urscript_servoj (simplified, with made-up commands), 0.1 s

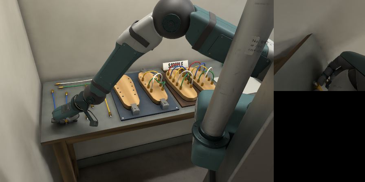R joints -91 62 87 -15 -35, 53 677 -11, 34 24 -91, -48 87 5, 3, tips 17 31 106, 19 56 108, 6 43 74. Torso joints 683. Base. Camera -436 279 612, 77 18 -61, 27 -96 6
servoj([-1.5917, 1.0843, 1.5122, -0.2606, -0.6191])
rq_move(246)
set_thumb([0.017, 0.031, 0.106])
set_index([0.019, 0.056, 0.108])
set_middle([0.006, 0.043, 0.074])
set_torso([0.683])
set_base([0.000, 0.000, 0.0000])

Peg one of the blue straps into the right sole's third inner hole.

servoj([-1.5915, 1.0875, 1.5123, -0.2612, -0.6203])
rq_move(255)
set_thumb([0.018, 0.036, 0.104])
set_index([0.020, 0.053, 0.106])
set_middle([0.006, 0.043, 0.071])
set_base([0.000, 0.000, -0.0005])
